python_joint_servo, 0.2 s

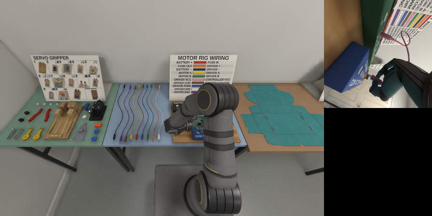R joints 1 41 23 127 -86 93 97, 356 -89 83, -41 -83 -37, 87 -48 12, 2, tips 16 28 90, 15 46 92, 6 38 53. Torso joints 558. Base. Head 0 52. Camera 15 159 703, 62 0 -79, 0 -100 0
arm.servo_j([0.019, 0.716, 0.404, 2.222, -1.495, 1.623, 1.687])
arm.gripper.move(0.002)
arm.move_thumb(0.016, 0.028, 0.090)
arm.move_index(0.015, 0.046, 0.092)
arm.move_middle(0.006, 0.038, 0.053)
torso.move(0.558)
base.move(0.000, 0.000, 0.000)
head.move(-0.001, 0.907)

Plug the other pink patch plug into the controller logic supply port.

arm.servo_j([0.040, 0.704, 0.416, 2.209, -1.478, 1.590, 1.587])
arm.gripper.move(0.000)
arm.move_thumb(0.017, 0.036, 0.086)
arm.move_index(0.018, 0.037, 0.086)
arm.move_middle(0.006, 0.038, 0.052)
